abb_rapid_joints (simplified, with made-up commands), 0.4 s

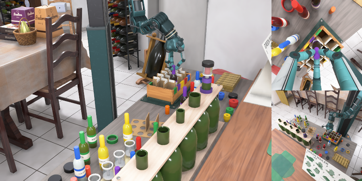R joints 65 11 103 28 -85 137, 296 -340 179, 0 0 -100, -96 30 0, 11, tips 0 -14 152, 12 7 152, -12 7 152. Torso joints 750. Base. Camera 181 -1754 751, -5 89 -44, 100 4 -4
MoveAbsJ [64.9,10.9,102.9,28.3,-85.1,137.2], v10, fine, tool0;
g_MoveTo 11.3;
Set_thumb [0.0,-13.8,151.6];
Set_index [11.8,6.8,152.2];
Set_middle [-12.4,7.2,151.9];
Set_torso [750.5];
Set_base [0.0,0.0,0.0];

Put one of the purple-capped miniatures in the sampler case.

MoveAbsJ [65.0,9.5,98.4,28.8,-79.8,134.1], v80, fine, tool0;
g_MoveTo 13.0;
Set_thumb [0.0,-14.9,151.7];
Set_index [12.9,6.9,152.3];
Set_middle [-13.5,7.2,152.0];
